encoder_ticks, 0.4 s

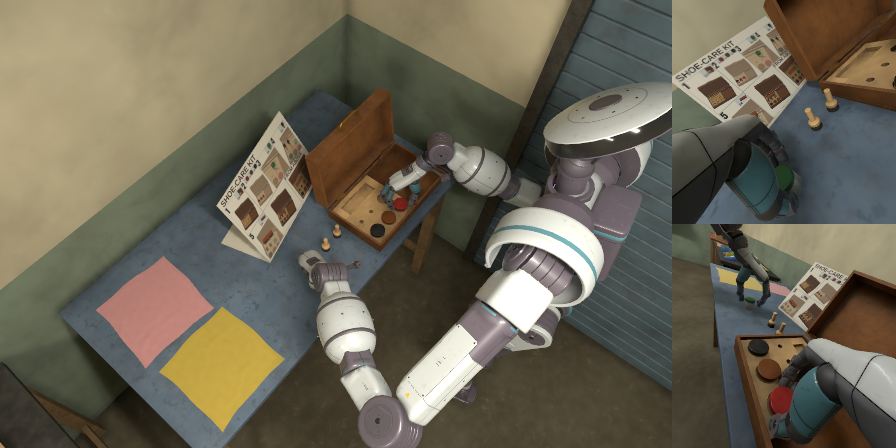R joints 7 16 -10 124 36 -84 -14, 473 -98 57, -9 12 -99, 78 63 1, 44, tips 22 24 153, 30 89 154, 6 88 154. L joints 33 64 -48 114 40 -47 29, 568 295 44, 0 0 -100, -93 37 0, 50, tips 21 -23 153, 30 -93 155, 6 -93 155. Torso joints 553. Base. Camera 103 888 1608, 28 -44 -85, -84 -54 0
2128,2226,1939,3461,2457,1097,1887,44,22,24,153,30,89,154,6,88,154,2422,2773,1499,3348,2508,1517,2380,50,21,-23,153,30,-93,155,6,-93,155,553,0,0,2048

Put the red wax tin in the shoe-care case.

2129,2226,1939,3460,2457,1096,1888,45,22,23,153,30,90,154,6,89,154,2422,2773,1499,3348,2508,1517,2380,39,21,-28,153,30,-86,155,6,-87,155,553,0,0,2048
